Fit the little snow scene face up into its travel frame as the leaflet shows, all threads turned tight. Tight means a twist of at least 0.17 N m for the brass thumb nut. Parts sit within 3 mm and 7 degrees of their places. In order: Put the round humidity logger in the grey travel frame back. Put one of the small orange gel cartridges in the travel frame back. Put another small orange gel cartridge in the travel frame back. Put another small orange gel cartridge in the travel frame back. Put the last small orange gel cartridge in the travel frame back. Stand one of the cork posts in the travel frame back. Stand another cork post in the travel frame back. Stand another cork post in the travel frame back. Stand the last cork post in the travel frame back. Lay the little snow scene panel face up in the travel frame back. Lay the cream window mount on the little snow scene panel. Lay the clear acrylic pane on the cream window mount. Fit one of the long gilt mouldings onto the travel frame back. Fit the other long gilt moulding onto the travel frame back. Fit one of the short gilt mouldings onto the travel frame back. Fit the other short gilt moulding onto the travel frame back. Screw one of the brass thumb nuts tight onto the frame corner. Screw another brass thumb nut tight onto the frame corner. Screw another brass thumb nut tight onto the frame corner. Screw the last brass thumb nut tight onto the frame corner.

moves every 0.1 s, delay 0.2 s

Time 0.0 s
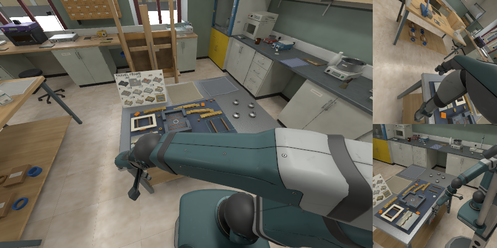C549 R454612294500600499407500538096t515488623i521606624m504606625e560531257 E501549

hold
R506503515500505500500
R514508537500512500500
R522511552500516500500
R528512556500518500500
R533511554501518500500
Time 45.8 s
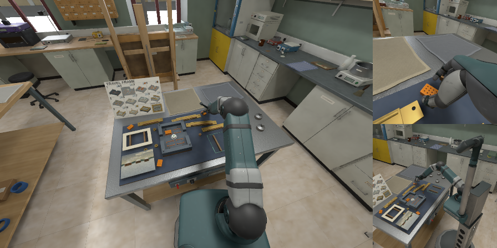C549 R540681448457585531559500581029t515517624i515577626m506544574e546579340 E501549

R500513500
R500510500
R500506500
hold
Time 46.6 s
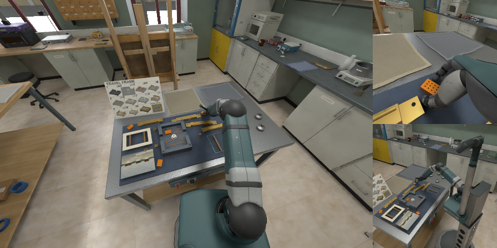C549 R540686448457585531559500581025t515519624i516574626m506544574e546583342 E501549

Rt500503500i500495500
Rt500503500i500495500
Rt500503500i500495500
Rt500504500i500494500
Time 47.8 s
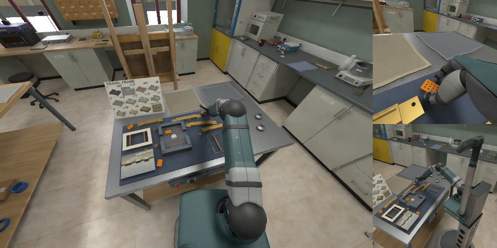C549 R540686448457585531559500581015t515524624i515565626m506544570e546583342 E501549

R500496500
R500478499m500500497
R498459497499499499500
R488457486499496497500t501509498m500500497
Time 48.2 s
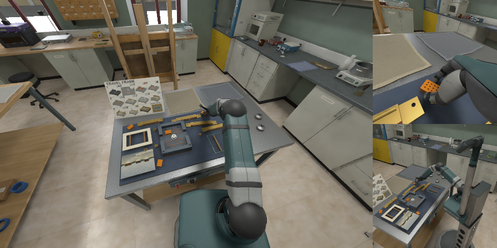C549 R540682447457585531559500581015t515524624i515565626m506544567e546580340 E501549

R478468475498492496500
R470483467498490495500m500501497
R466495463498488494500
R464500460498487493500
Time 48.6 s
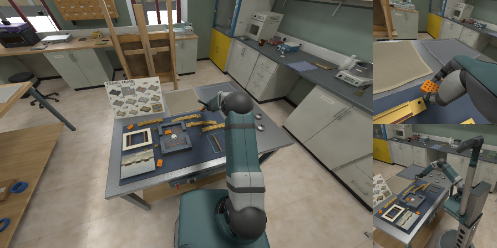C549 R530668436460588524549498587016t515525624i515566626m506545563e543566333 E501549

R463501460497487493500
R463501460497487494500
R463501460498486494500
R463501460498485493500
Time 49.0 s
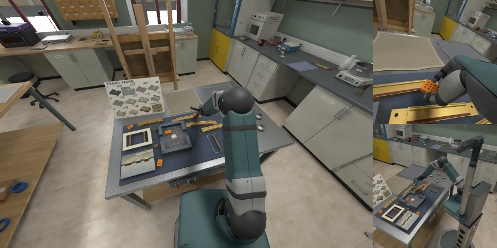C549 R516669419465593514531497595016t515525624i515566626m506545562e537558325 E501549

R463500460498485494500
R463500460499485494500
R462500460499484494500
R462501460499484494500
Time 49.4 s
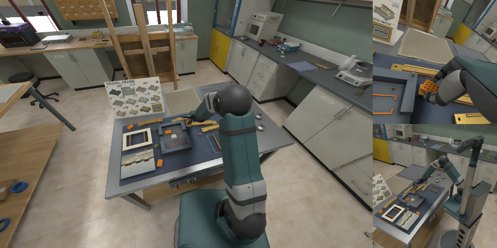C549 R501669401472596506508496600016t515525624i515566626m506545562e531552318 E501549

R463501460499484494500
R462500460499483494500
R462501459499482494500
R462501459500482494500
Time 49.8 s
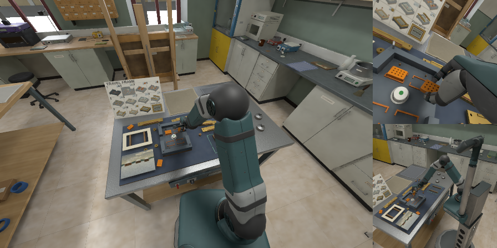C549 R488669386480598500486497599016t515525624i515566626m506545562e525547311 E501549

R464502461500483495500
R472512470500487496500
R482522480500491497500
R490517491
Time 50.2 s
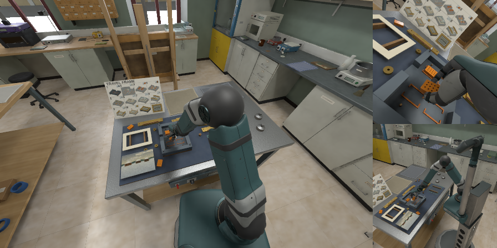C549 R475672371488599497463498593016t515525624i515566626m506545562e519546307 E501549

R495506496
hold
hold
hold
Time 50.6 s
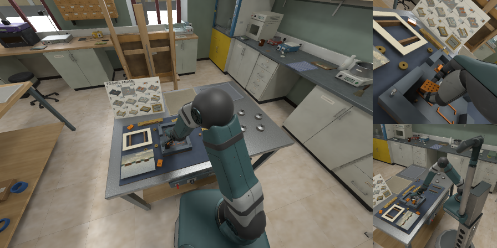C549 R472676368489599496460499591016t515525624i515566626m506545562e517548308 E501549

R500500500500500500500
R500501500
R500504500500501501500
R501506501
